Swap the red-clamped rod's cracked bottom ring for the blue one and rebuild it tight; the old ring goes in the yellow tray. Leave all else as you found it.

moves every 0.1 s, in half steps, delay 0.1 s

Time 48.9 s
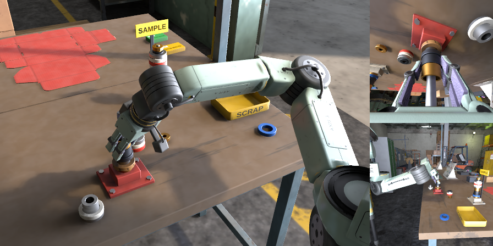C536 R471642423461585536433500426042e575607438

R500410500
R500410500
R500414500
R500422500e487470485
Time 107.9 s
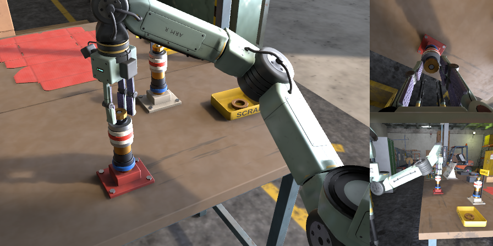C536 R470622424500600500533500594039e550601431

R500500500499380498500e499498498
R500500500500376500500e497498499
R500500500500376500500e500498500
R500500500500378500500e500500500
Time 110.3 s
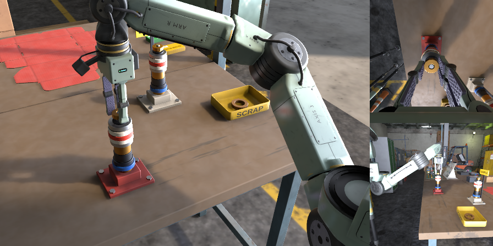C536 R470622424500600500471500596032e555591427

R497500499501622502500
R497500499501620502500e498502501
R497500499500622500500
R497500499500622500500e496504501
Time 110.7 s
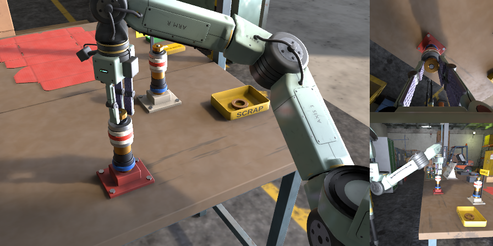C536 R470622423500600500556500583032e555591426

R498500501501624502500e500500500
R498500501501622502500e497502502
R498500501500624500500e500498500
R498500501500622500500e497504502
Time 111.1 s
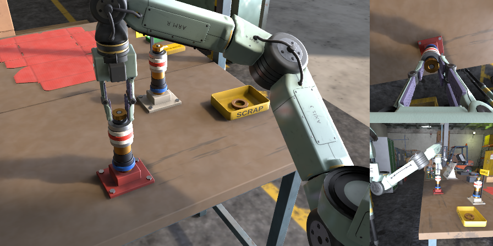C536 R470622423500600500600500506032e555591427

R498500501500620500500e499500498
R498500501500622500500e498502501
R500500500502624499500
R500500500500614500500e506482491
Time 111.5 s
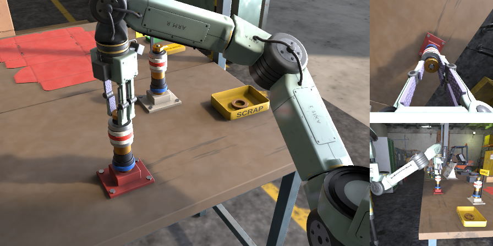C536 R469622424500600500568500427032e555590426

R500500500500574500500
hold
R500500500500504500500
hold
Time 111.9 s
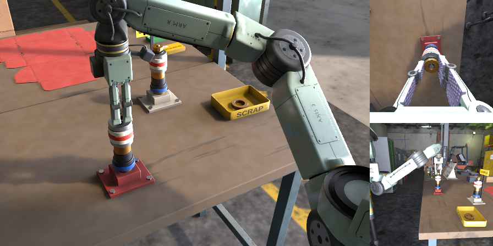C536 R469622424500600500541500409032e555589425

R500500500500492500510
R500500500500450500507
R500500500500404500500
R500500500500384500500
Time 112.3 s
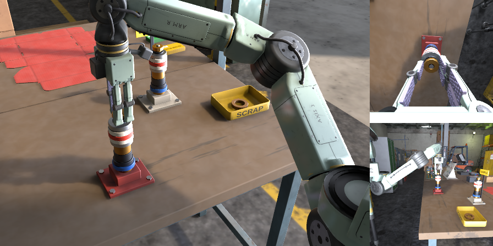C536 R469622424500600500570500428039e555591427

R500500500500378500500
R500500500500378500500
R500500500502380499500
R500500500500378500500
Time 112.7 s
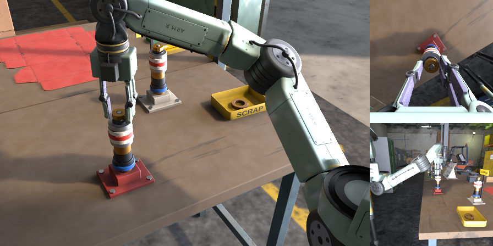C536 R469622424500600500600500510039e552597429

R500500500500378500500
R500500500500378500500
R500500500500380500500
R500500500500380500500e497506502
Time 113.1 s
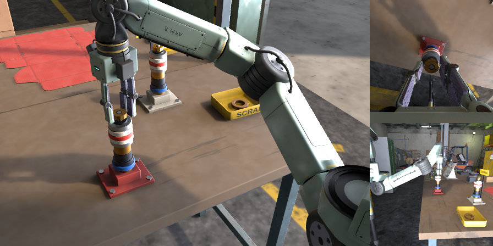C536 R470622424500600500554500584039e550602431

R500500500500378500500e502496499
R500500500500380500500e502496499
R500500500500380500500e500500500
R500500500500380500500e500500500
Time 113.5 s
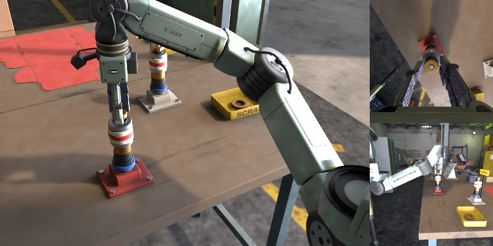C536 R469622424500600500479500598039e550601431

R500500500500378500500e500500500
R500500500500380500500e500500500
R500500500500380500500e500500500
R500500500500378500500e500500500
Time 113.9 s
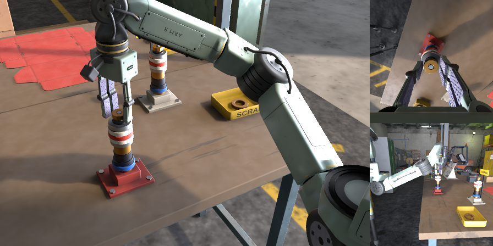C536 R470622424500600500406500533039e550601431

R500500500500380500500e500500500
R500500500500380500500e500500500
R500500500500378500500e500500500
R500500500500376500500e500500500
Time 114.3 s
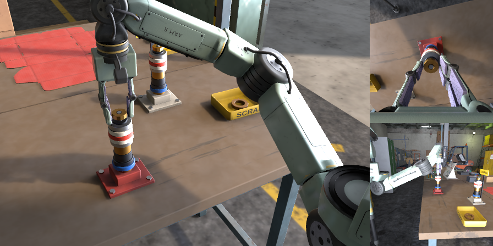C536 R470622424500600500415500447039e550601431

R500500500500396500483e502498499
R500500500500480500500
R500500500500568500500
R500500500500614500500
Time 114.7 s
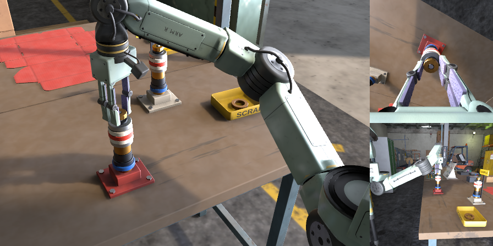C536 R470622424500600500427500432033e551600430

R499500498500622500500
R499500498500622500500
R499500498500624500500e514466485
R499500498500624500500
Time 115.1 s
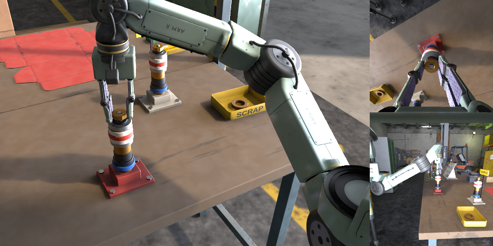C536 R470622424500600500401500516032e554594428

R499500498500620500500e506482491
R497500499500620500500e502494496
R496500498501622502500e499500498
R497500499501620502500e499498498
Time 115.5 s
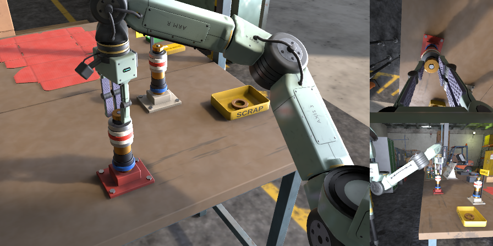C536 R470622424500600500451500587032e555591427

R497500499500620500500e497500499
R497500499501622502500e500498500
R497500499501622502500e498506504
R496500501501622502500
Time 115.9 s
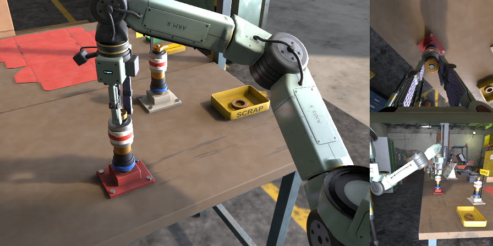C536 R470622423500600500538500593032e555592427

R497500502501620502500e498502501
R498500501501620502500
R498500501500620500500e498502501
R498500501500624500500e500500500
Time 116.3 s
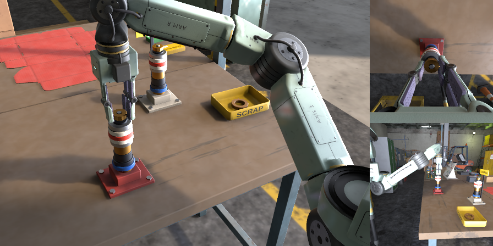C536 R470622423500600500596500529032e555591427

R498500501500622500500e497504502
R498500501500624500500e501496497
R500500500500620500500e498502501
R500500500500622500500
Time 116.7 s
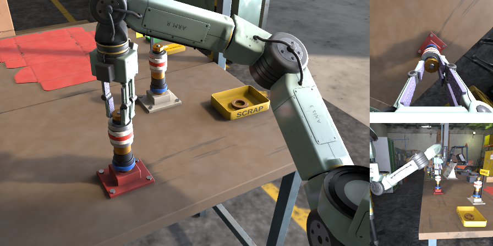C536 R469622424500600500582500443032e555591427

R500500500500614500500e504484492
R500500500500574500500
hold
R500500500500504500500
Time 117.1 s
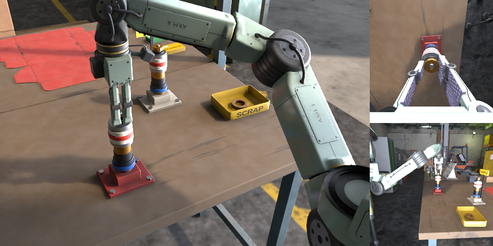C536 R469622424500600500541500409032e555589426

hold
R500500500500492500510
R500500500500450500507
R500500500500404500500
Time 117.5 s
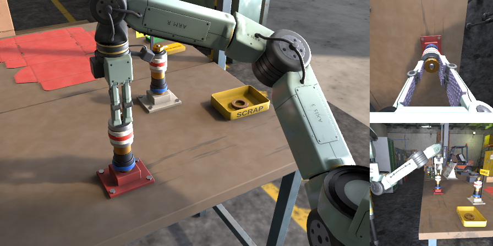C536 R469622424500600500554500416039e555590426

R500500500502382499500
R500500500502378499500
R502500499500378500500
R500500500500380500500
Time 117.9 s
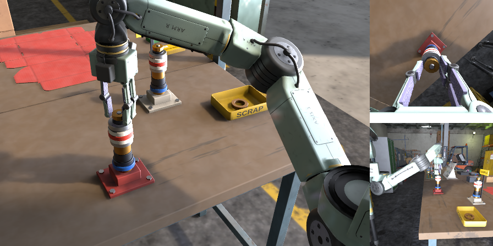C536 R470622424500600500599500488039e553596429

R500500500500380500500e483532511
R500500500500376500500
R500502500500376500500
R500500500502380499500e494508502
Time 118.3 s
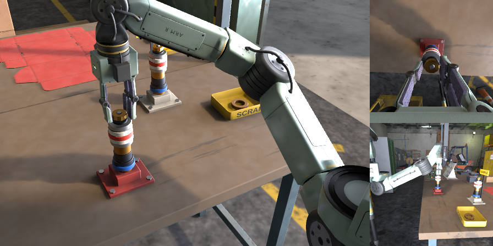C536 R470622424499600500572501570039e550602431

R500500500502378499500e499498498
R500500500500380500500e497498499
R500500500499376498500e500500500
R500500500500376500500e500498500
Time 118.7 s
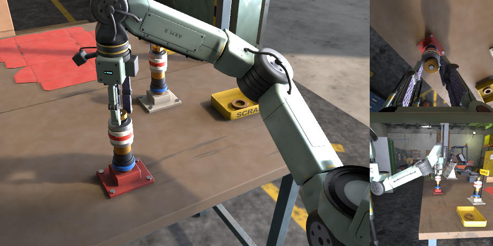C536 R470622424500600500490500600039e550602431

R500500500500378500500e502498499
R500500500500378500500e500500500
R500500500500378500500e500500500
R500500500500378500500e500500500
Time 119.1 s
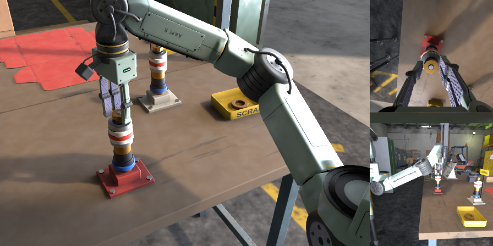C536 R469622424500600500416500554039e550602431

R500500500500378500500e500500500
R500498500500378500500e500500500
R500500500500378500500e500500500
R500500500500378500500e497500499
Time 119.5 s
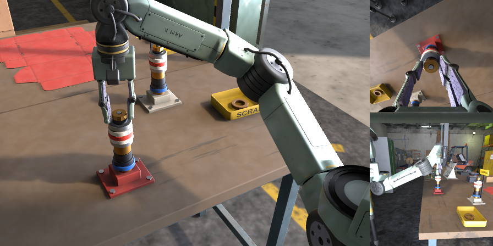C536 R470622424500600500402500479039e550602431

R500500500500378500500e500500500
R500500500500394500483e502498499
R500500500502476499500
R500500500502568499500
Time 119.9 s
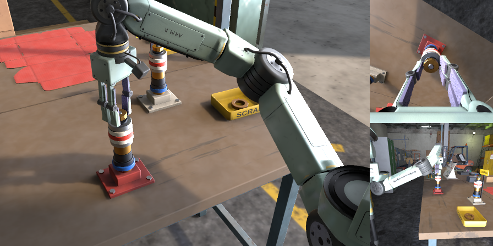C536 R470622424500600500440500420034e550601431

R499500498500612500500
R499500498498622501500
R499500498501622502500
R499500498501624502500
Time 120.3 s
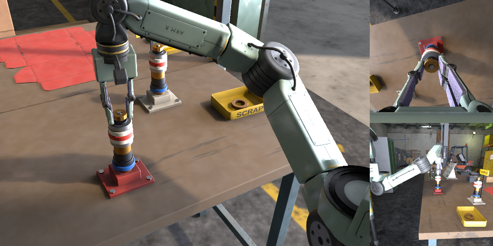C536 R470622424500600500400500493032e553596429

R499500498500622500500e514466485
R499500498498620501500
R497500499501622502500e504490495
R497500499501622502500e497508502
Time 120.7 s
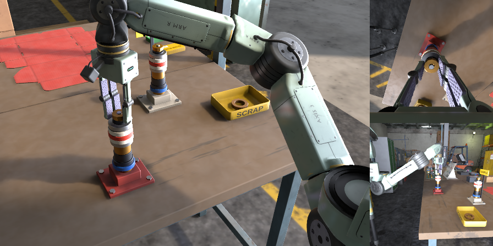C536 R470622424500600500432500573032e555591427

R497500499501622502500e498504501
R497500499501622502500e501500502
R497500499501622502500e503498501
R497500499501620502500e500500500
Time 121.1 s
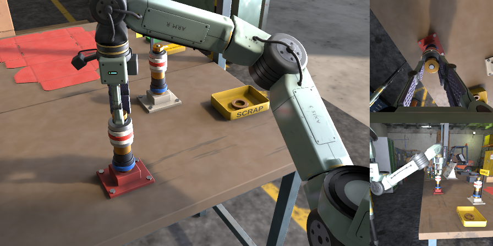C536 R470622424501600500515500599032e554591427

R498500501501624502500e502498499
R498500501501620502500e500500500
R498500501503622501500e502498499
R498500501502620499500e499498498
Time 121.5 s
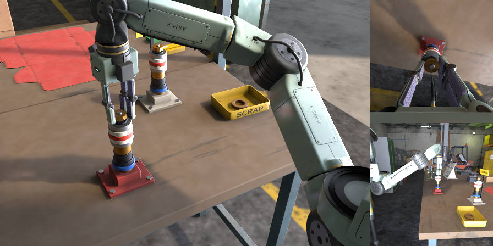C536 R470622423500600500586500550032e555591427

R498500501500624500500e499496498
R498500501500622500500e497504502
R498500501500624500500e500500500
R500500500500622500500e498502501
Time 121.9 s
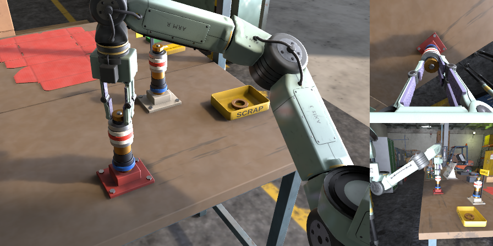C536 R470622424500600500593500462032e555591427

R500500500500620500500e502498499
R500500500500614500500
R500500500500572500500
hold
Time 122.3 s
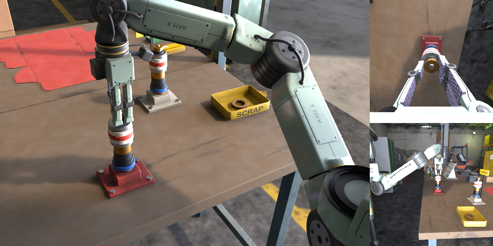C536 R469622424500600500542500409032e556589426

hold
hold
R500500500500452500510
R500500500500402500507
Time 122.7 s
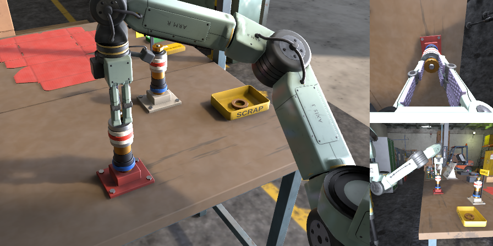C536 R469622424500600500552500415032e555590426

R500500500500380500500
R500500500500380500500
R500500500502380499500
R500500500502380499500e485532513
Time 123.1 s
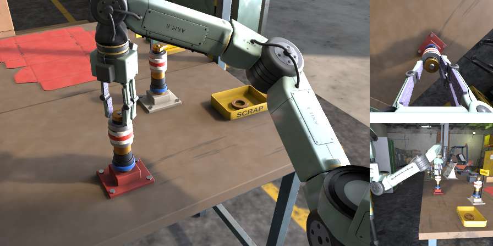C536 R470622424500600500599500485039e553596429

R500500500500380500500
R500500500500380500500
R500500500500380500500
R500500500500378500500e492512503
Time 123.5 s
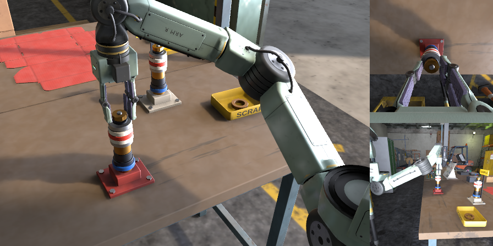C536 R469622424500600500574500568039e550602431

R500500500500382500500e497502499
R502500499500384500500e500498500
R500500500500382500500e500498500
R500500500500378500500e500500500
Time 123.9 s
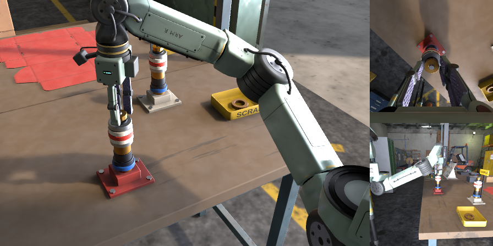C536 R470622424500600500495500600039e550602431

R500500500500382500500e499500498
R500500500500382500500e500500500
R500500500500380500500e500500500
R500500500500382500500e500500500
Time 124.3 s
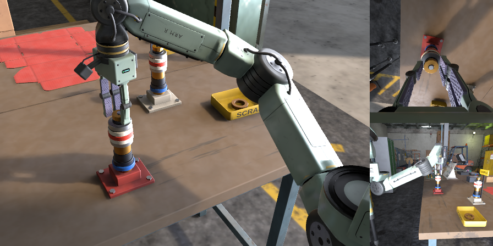C536 R470622424500600500420500560039e550602431

R500500500500380500500e500500500
R500500500500380500500e500500500
R500500500500380500500e500500500
R500500500500380500500e500500500
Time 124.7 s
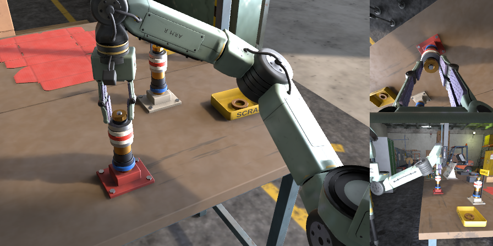C536 R470622424500600500403500476039e550602431

R500500500500380500500e500500500
R500500500500380500500e500500500
R500500500500380500500e500500500
R500500500500390500461e500500500
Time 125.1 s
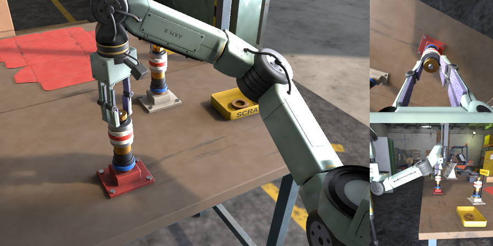C536 R470622424500600500456500410039e550602431

R500500500500428500500
R500500500500472500500
hold
hold
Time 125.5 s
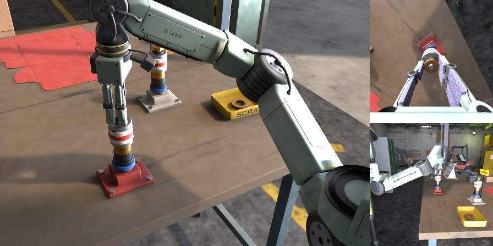C536 R470622424500600500488500401033e550602431

hold
hold
hold
hold
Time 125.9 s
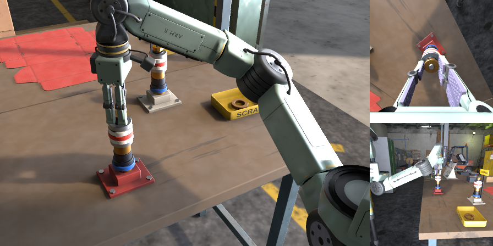C536 R470622424500600500487500401032e550602431

hold
R499500498500546500500
R499500498500592500500
R499502498500612500500
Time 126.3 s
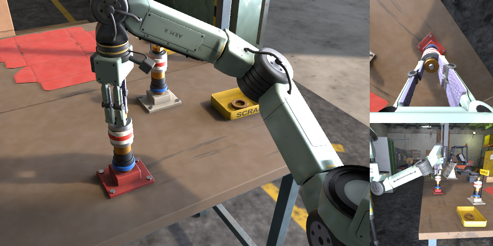C536 R470622424500600500456500410032e550601431

R499500498500610500500
R499500498500612500500e514470488
R499500498500614500500
R499500498500612500500
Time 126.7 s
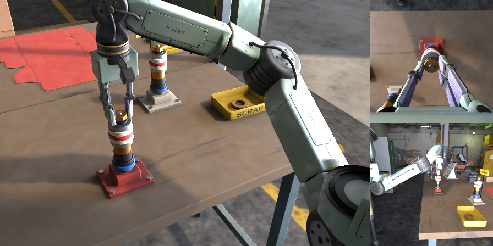C536 R470622424500600500405500470032e553595429

R497500499500614500500
R497500499500612500500e504484492
R497500499500610500500e502494496
R497500499500610500500e502494496
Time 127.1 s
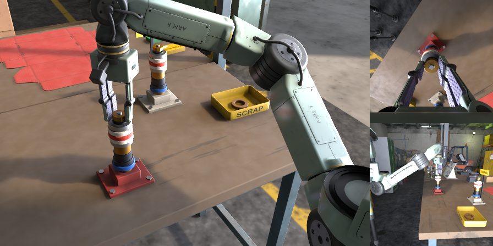C536 R470622424500600500413500549032e555592427

R497500499500614500500e499500498
R497500499500612500500e500500500
R497500499500614500500e497504502
R497500499500614500500
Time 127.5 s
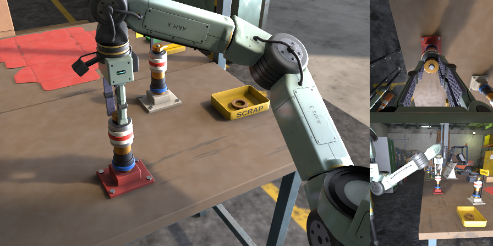C536 R470622424500600500475500597032e555592427

R498500501500614500500e497500499
R498500501500614500500e500500500
R498500501500614500500e497506502
R498500501501614502500e500498500
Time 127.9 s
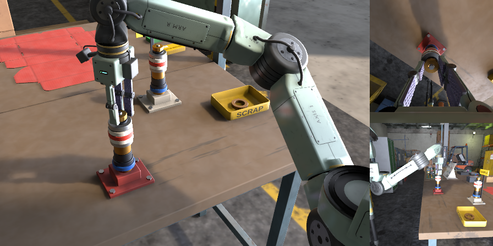C536 R470623424500600500555500583032e555591427

R498500501501612502500e499504503
R500500500500612500500
R500500500500610500500e499498498
R500500500500610500500e498502501
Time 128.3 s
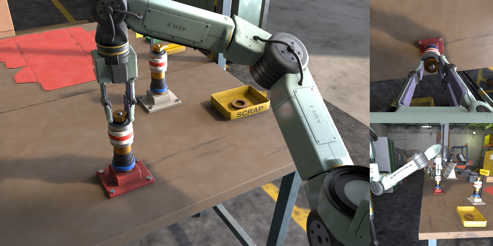C536 R470623424500600500596500526032e555591427

R499500498500606500500e498502501
R500500500500492500500e500500500
hold
hold
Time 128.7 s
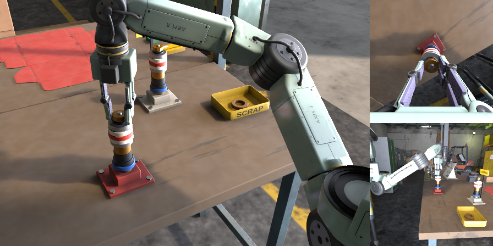C536 R470623423500600500600500500032e555592427

hold
hold
R499500503500498500512
hold
hold
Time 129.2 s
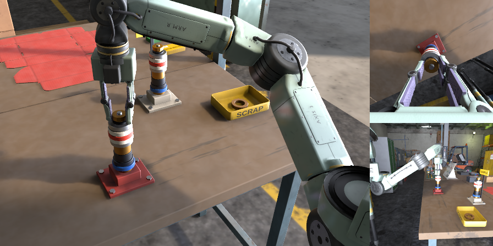C536 R470623424500600500600500501038e555592427

hold
R502498499500498500540
R502490499500498500540
R500476500500500500540
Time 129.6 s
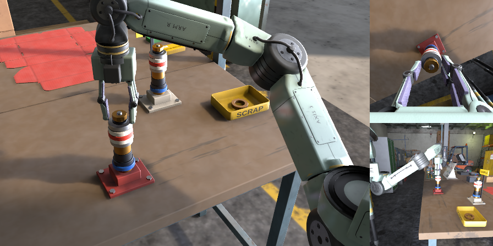C536 R470622424500600500600500502054e555591427

R502462492500496500536
R504454481500488500500
R508460458501474502500
R513476438502460499500
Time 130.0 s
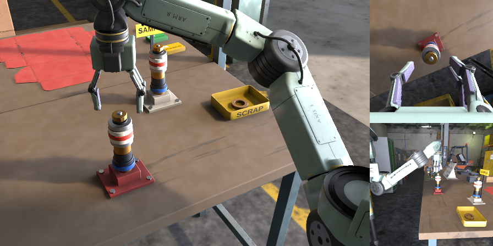C536 R470614421500600500600500508084e554589425

R517490426502450499500
R518498423500448500500
R518500423499450498500
R515500429499452498500
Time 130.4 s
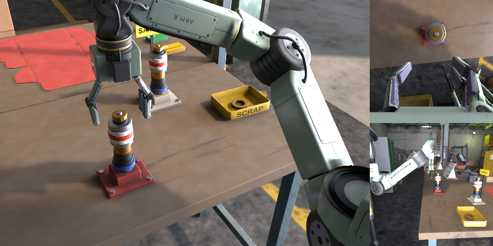C536 R474612403500600501589500546090e554587424

R511502442499462498500
R509502460497474499500
R506500477497484499500
R502500492
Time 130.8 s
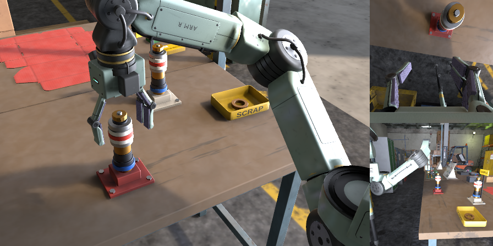C536 R477612394500600500576500565090e553588424

R501500497500498500500
hold
hold
hold
